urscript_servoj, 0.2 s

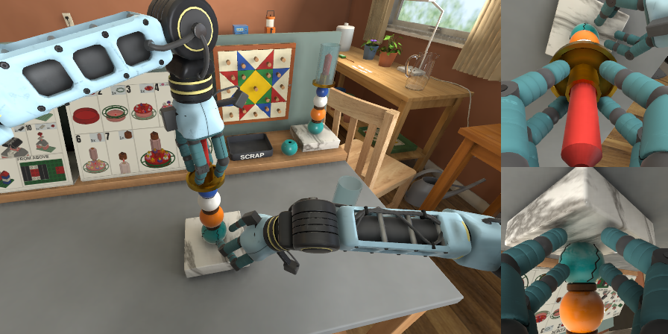R joints 66 55 -78 133 49 -54 -54, 441 -41 63, 48 52 -70, -74 67 0, 27, tips 18 -22 131, 19 22 131, -19 22 131, -19 -22 131. L joints 116 9 -92 70 -67 100 -96, 479 -2 243, 1 0 -100, -93 -36 -1, 24, tips 19 20 131, 19 -20 131, -19 -20 131, -19 20 131. Torso joints 571. Base. Head -11 38. Camera 136 -18 504, 77 -16 -61, -20 -98 0
servoj([1.1446, 0.9614, -1.3699, 2.3274, 0.8536, -0.9476, -0.9348]) # right
rq_move(193) # right
set_thumb([0.018, -0.022, 0.131]) # right
set_index([0.019, 0.022, 0.131]) # right
set_middle([-0.019, 0.022, 0.131]) # right
set_ring([-0.019, -0.022, 0.131]) # right
servoj([2.0246, 0.1535, -1.6108, 1.2197, -1.1637, 1.7490, -1.6781]) # left
rq_move(200) # left
set_thumb([0.019, 0.020, 0.131]) # left
set_index([0.019, -0.020, 0.131]) # left
set_middle([-0.019, -0.020, 0.131]) # left
set_ring([-0.019, 0.020, 0.131]) # left
set_torso([0.571])
set_base([0.000, 0.000, 0.0000])
set_head([-0.2004, 0.6600])

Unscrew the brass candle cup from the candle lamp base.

servoj([1.1375, 0.9604, -1.3766, 2.3197, 0.8473, -0.9403, -0.9391]) # right
rq_move(162) # right
set_thumb([0.019, -0.026, 0.132]) # right
set_index([0.019, 0.031, 0.133]) # right
servoj([1.9779, 0.1520, -1.5431, 1.2135, -1.2237, 1.7854, -2.3253]) # left
rq_move(221) # left
set_thumb([0.019, 0.015, 0.131]) # left
set_index([0.019, -0.016, 0.131]) # left
set_middle([-0.019, -0.015, 0.131]) # left
set_ring([-0.019, 0.015, 0.131]) # left
